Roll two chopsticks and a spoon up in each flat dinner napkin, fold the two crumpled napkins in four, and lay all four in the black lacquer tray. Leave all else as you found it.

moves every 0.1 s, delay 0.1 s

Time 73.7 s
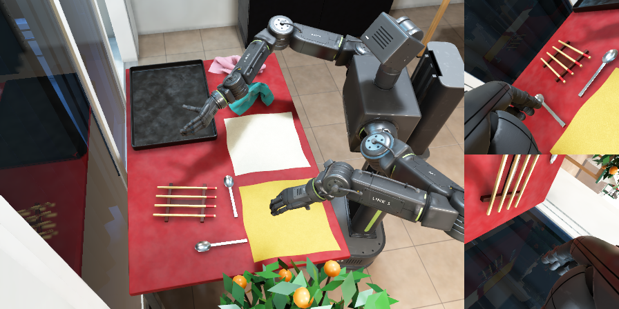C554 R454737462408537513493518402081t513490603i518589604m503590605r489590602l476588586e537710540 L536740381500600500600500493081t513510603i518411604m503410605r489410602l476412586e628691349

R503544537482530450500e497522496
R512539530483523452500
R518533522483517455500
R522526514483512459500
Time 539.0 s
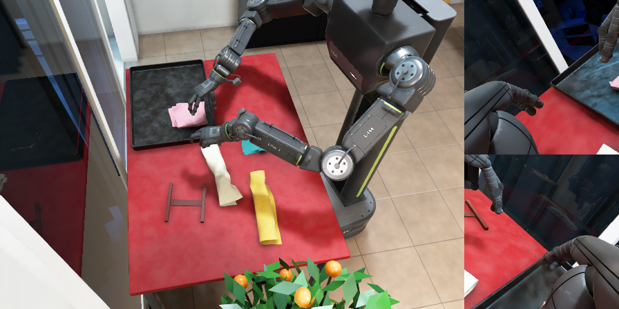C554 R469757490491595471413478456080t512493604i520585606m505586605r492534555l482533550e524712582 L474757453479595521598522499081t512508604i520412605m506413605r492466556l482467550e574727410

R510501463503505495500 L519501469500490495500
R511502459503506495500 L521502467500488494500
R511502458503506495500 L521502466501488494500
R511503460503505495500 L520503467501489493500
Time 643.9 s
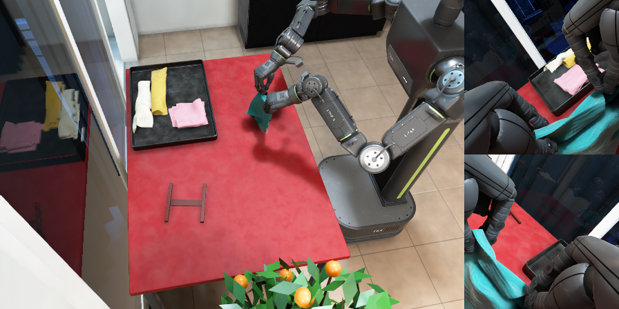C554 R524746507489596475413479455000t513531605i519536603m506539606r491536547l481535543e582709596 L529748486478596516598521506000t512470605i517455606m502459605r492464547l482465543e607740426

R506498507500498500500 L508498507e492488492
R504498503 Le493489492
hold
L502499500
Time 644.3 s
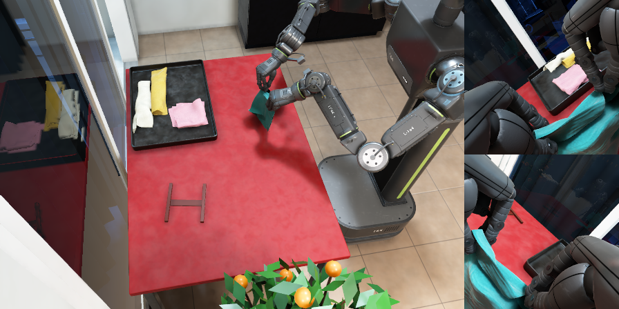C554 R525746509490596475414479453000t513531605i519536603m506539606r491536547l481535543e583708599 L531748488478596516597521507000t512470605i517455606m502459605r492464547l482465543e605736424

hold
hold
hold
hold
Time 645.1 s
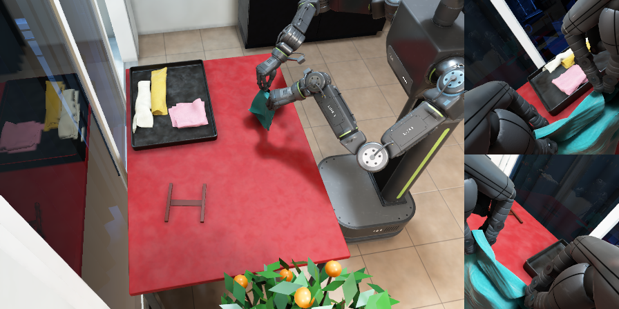C554 R524745510489596475414479454000t513531605i519536603m506539606r491536547l481535543e582708600 L530747489478596516597521507000t512470605i517455606m502459605r492464547l482465543e603736425

B530473481
B539465475
B545460471
B548457468
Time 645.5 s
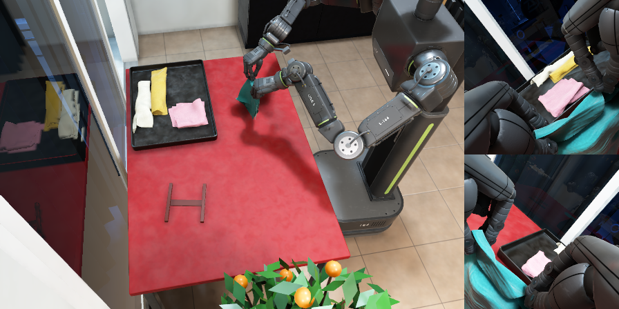C554 R508746531488596476411479460000t514531605i519536603m506539606r491536547l481535543e573708616 L512748510479596517598521500000t512470605i517455606m502459605r492464547l482465543e581736440

B549456468
B547458469
B542463472
B535469477
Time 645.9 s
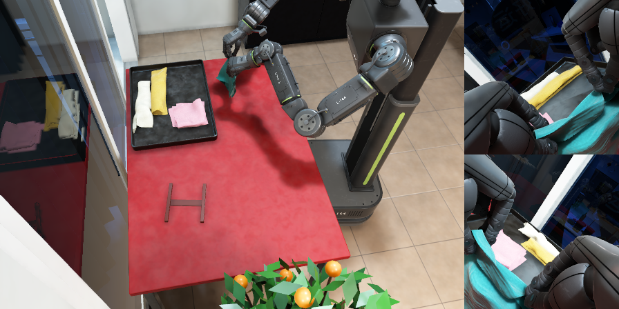C554 R489746560486596476408479468000t514531605i519536603m506539606r491536547l481535543e562708639 L492748538481596519597521492000t512470605i517455606m502459605r492464547l482465543e555736462

B526477483
B516486490
R503498497
hold
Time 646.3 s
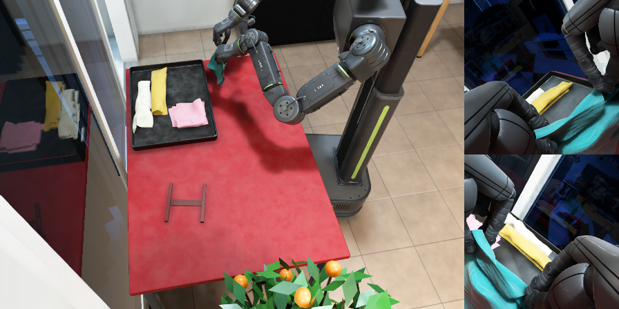C554 R483746571485596477407479471000t514531605i519536603m506539606r491536547l481535543e558708648 L485748550482596519597521488000t512470605i517455606m502459605r492464547l482465543e545737472

hold
hold
hold
hold
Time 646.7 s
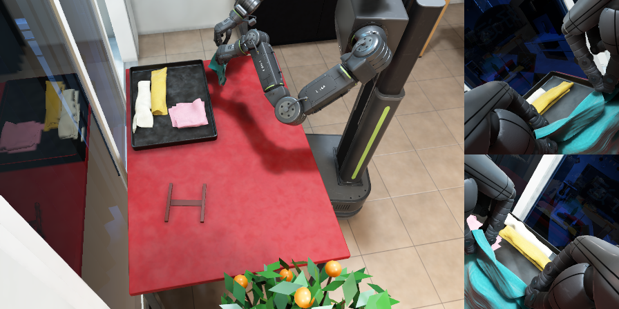C554 R483746570485596477407479471000t514531605i519536603m506539606r491536547l481535543e558708648 L485748549481596520597521488000t512470605i517455606m502459605r492464547l482465543e545736472

hold
hold
hold
hold
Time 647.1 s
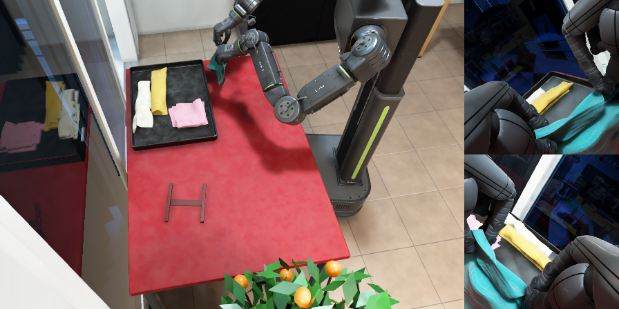C554 R483746571485596477407479471000t514531605i519536603m506539606r491536547l481535543e558708648 L485748549481596520597521488000t512470605i517455606m502459605r492464547l482465543e545736472

hold
hold
hold
hold
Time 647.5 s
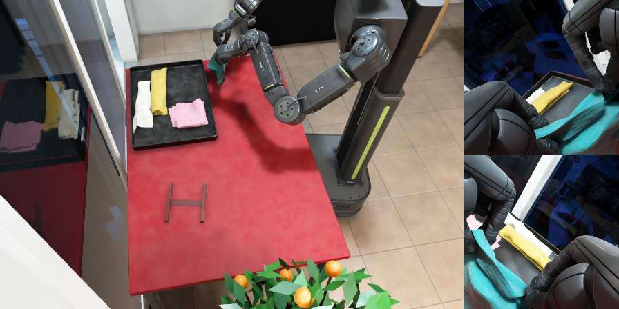C554 R483746571485596477407479471000t514531605i519536603m506539606r491536547l481535543e558708648 L485748549481596520597521488000t512470605i517455606m502459605r492464547l482465543e545736472

hold
R501504500 L501504500
R500510500 L500510500
R499516500500500499500 L499516500500499499500
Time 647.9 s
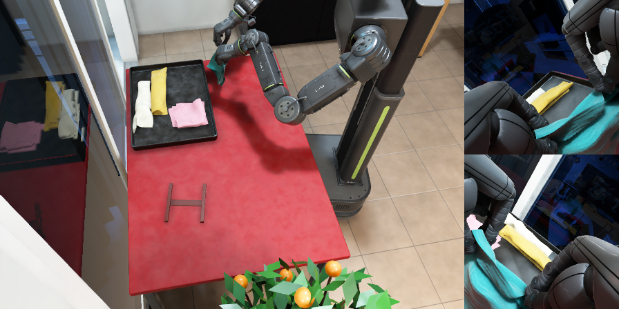C554 R483747571485596477407479471000t514531605i519536603m506539606r491536547l481535543e558709648 L485749549482596520597521488000t512470605i517455606m502459605r492464547l482465543e546737472

R499518500 L499518500
R499520500501499498500 L499519500500499498500
R499520500 L499520500
R499520500 L499520500
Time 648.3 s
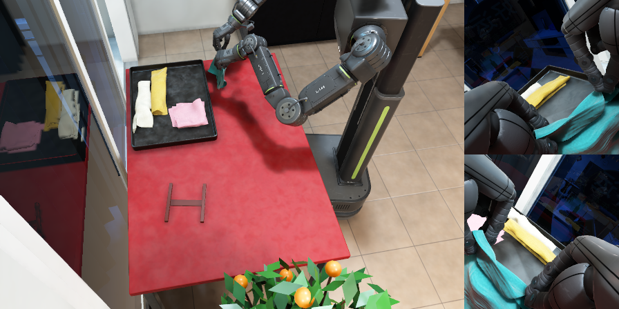C554 R482754571487597478407481470000t514531605i519536603m506539606r491536547l481535543e558712646 L485756549483597519598519489000t512470605i517455606m502459605r492464547l482465543e547739472

R499519500501500499500 L499520500500500499500
R499517500 L499518500500499499500
R499515500 L500516500
R499513500500500499500 L500512500
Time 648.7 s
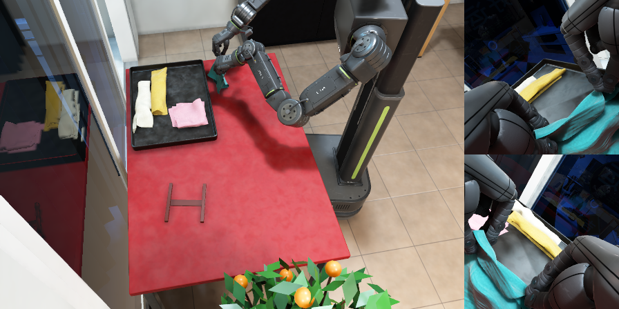C554 R482761571489597478406482470000t514531605i519536603m506539606r491536547l481535543e558714645 L484763550484597519598518490000t512470605i517455606m502459605r492464547l482465543e549741473

R500509500 L500509500
R500505500 L500505499500500500500
hold
L501500499
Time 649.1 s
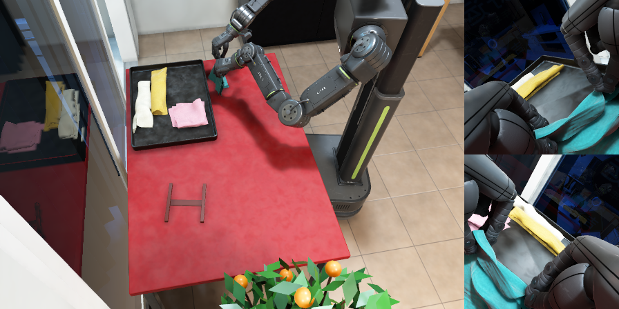C554 R481763571489597478406483470000t514531605i519536603m506539606r491536547l481535543e558715644 L484765550484597519598518490000t512470605i517455606m502459605r492464547l482465543e550742473

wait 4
B501500500
B508500500
B520499500
B533498500
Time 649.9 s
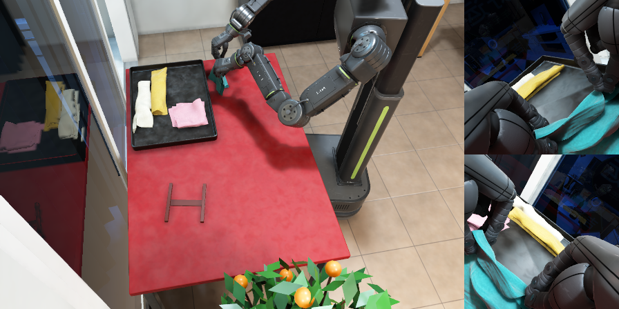C554 R479762571489597478406482470000t514531605i519536603m506539606r491536547l481535543e554715644 L481764550484597519598518490000t512470605i517455606m502459605r492464547l482465543e547742474

L497502500500500499500 B540497499
B538497499
B527498499
B512500500
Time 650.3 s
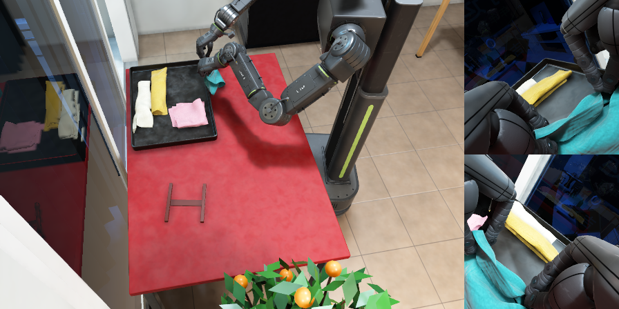C554 R462764574490597478406483470000t514531605i519537604m506539606r491536547l481535543e540715646 L464766552486597519598517490000t512470605i517455606m502459605r492464547l482465543e532742475

hold
hold
hold
hold
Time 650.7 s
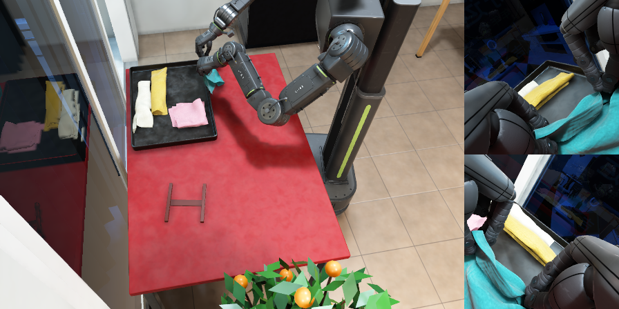C554 R464763573489597478406482470000t514531605i519537604m506539606r491536547l481535543e540715646 L467765552485597519598518490000t512470605i517455606m502459605r492464547l482465543e532742475

hold
hold
hold
hold
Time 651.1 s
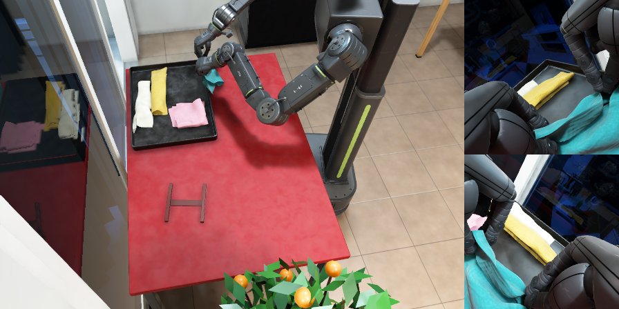C554 R463763573489597478406483470000t514531605i519537604m506539606r491536547l481535543e540715646 L466765552485597519598517490000t512470605i517455606m502459605r492464547l482465543e532742475

hold
hold
R495500498 L496499498
R490499497 L491499497
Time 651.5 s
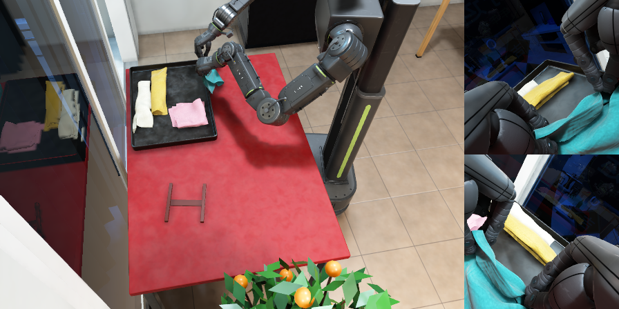C554 R463763573489597478406483470000t514531605i519537604m506539606r491536547l481535543e539715646 L465765552485597519598517490000t512470605i517455606m502459605r492464547l482465543e531742475

R485500496501499500500 L486500496500499499500
R482501495501498499500 L483501495
R481502495 L482502495500499499500
R481503495 L483502495500499499500
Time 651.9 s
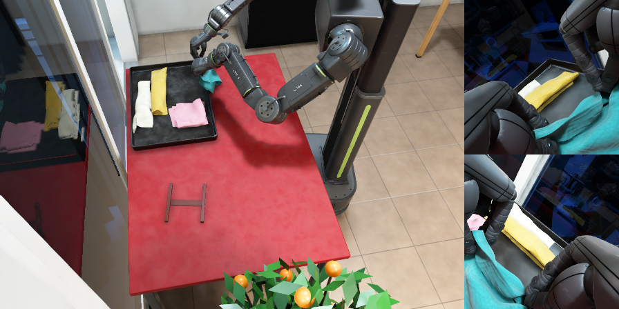C554 R457764572491597478407484468000t514531605i519537604m506539606r491536547l481535543e535715642 L460766550486597519598516491000t512470605i517455606m502459605r492464547l482465543e530740476

R481504495500498500500 L484504495500498499500
R481506495500498500500 L484505495
R481508495501497499500 L484508495500497500500
R482510495 L485509495500497500500
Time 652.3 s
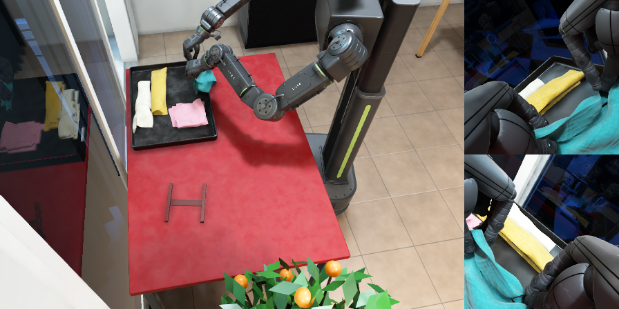C554 R450766570492597478407485466000t514531605i519537604m506539606r491536547l481535543e531715637 L454768549487597518599515493000t512470605i517455606m502459605r492464547l482465543e528739478

R483511495501498499500 L487511496500498499500
R484511496 L487511496500499499500
R484511496 L487511497500499499500
R483512497 L486511497
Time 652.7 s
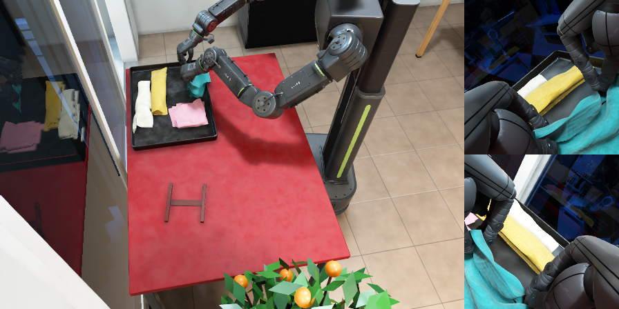C554 R444770569494598479408486464000t514531605i519536604m506539606r491536547l481535543e527716630 L449772548488598518599513495000t512470605i517455606m502459605r492464547l482465543e527738481

R483512497501500499500 L487511497
R484512497 L487511497500500499500
R484512496 L487511496
R485513496 L487511497500500499500
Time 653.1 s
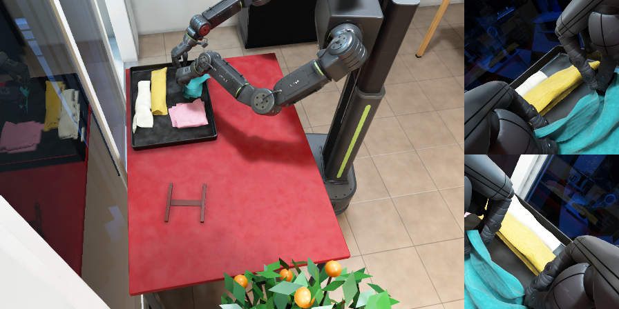C554 R438775568495598479408488464000t514531605i519536604m506539606r491536547l481535543e524717623 L444776547489598518599512495000t512470605i517455606m502459605r492464547l482465543e526737484

R485512497501500499500 L488511497500500499500
R487511498 L489510497500500499500
R489509498 L491508497
R493507498 L494506498500500499500
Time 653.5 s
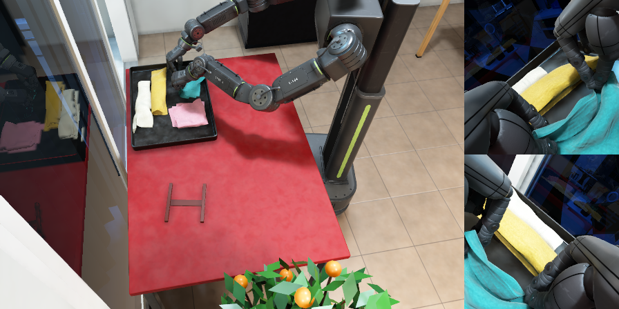C554 R432779567497598480408489463000t514531605i519536604m506539606r491536547l481535543e522719613 L439780546490598518599511495000t512470605i517455606m502459605r492464547l482465543e524736487

R497504499 L497503499
hold
hold
hold
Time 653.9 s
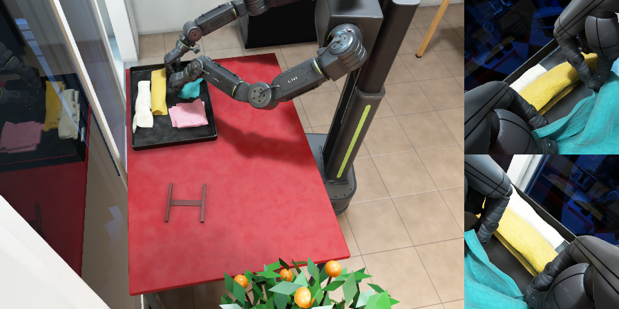C554 R431780567496598480408489464000t514531605i519536604m506539606r491536547l481535543e521719610 L438781546491598518599510495000t512470605i517455606m502459605r492464547l482465543e524735488

hold
hold
hold
R503498499
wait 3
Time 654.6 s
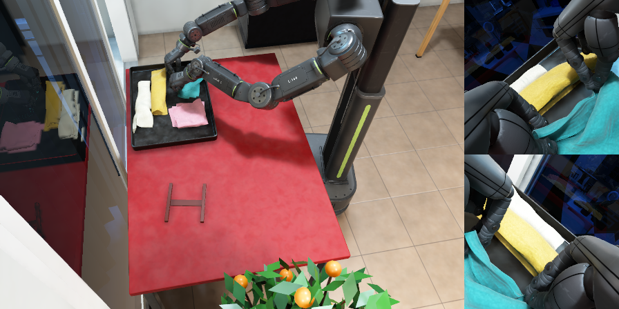C554 R431780567496598480408489464000t514531605i519536604m506539606r491536547l481535543e521719611 L438781546491598518599510495000t512470605i517455606m502459605r492464547l482465543e524735488

R500500500 L499499497
R499501500 L497500495
R498502499 L495501493
R499502498 L495501493
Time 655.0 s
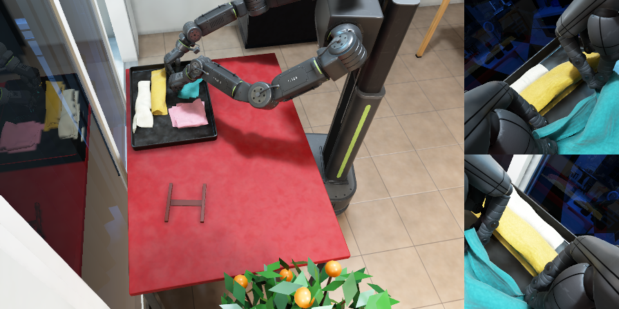C554 R431781567496598480408489464000t514531605i519537604m506539606r491536547l481535543e521719609 L437781545491598518599510495000t512470605i517455606m502459605r492464547l482465543e524735488

R499502499 L495501493
R499502499 L496501494
R499501499 L497500495
L498500496
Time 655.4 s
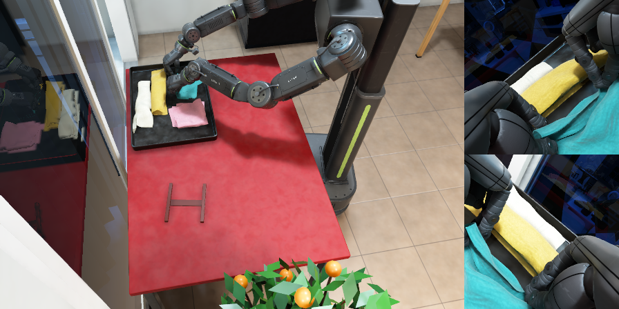C554 R429782566496598480408489464000t514532605i519537604m506539606r491536547l481535543e520720605 L435782543491598518599510495000t513470605i517455606m502459605r492464547l482465543e523734488

hold
hold
hold
R501499500 L500500499t502476490
R501499500499500502500t499509496i500502500m499499498r500500501l500500501 L499500499t502484494i501509496m503504497r500501501l500500501
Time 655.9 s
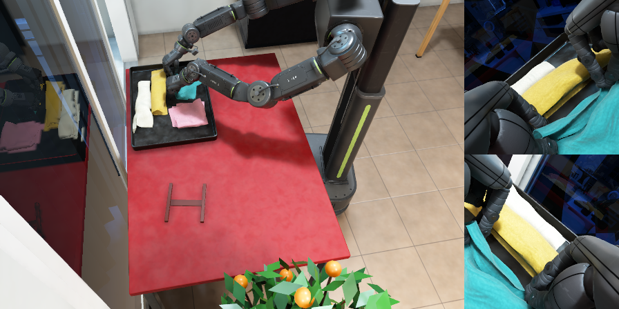C554 R429782566496598480408489464000t515532605i519537604m506539606r491536547l481535543e520720605 L435782543491598518599510495000t513470605i517455606m502459605r492464547l482465543e523734488

R501499500t498498499i501511502m500509500r500498505l501498503 L498499499t500499498i502496499m503493499r500501503l500501503
R501499500499500503500t498491499i501517501m499516500r500499505l501498504 L497499500t500509499i502488500m502485500r500502507l501503505
R501498500499501503500t498489500i501516501m500516499r500498506l501498506 L497498500t498511500i500487499m502484500r500501505l501502505
R501497499499500503500t499490500i500515499m499511499 L497498500t499511500i500489499
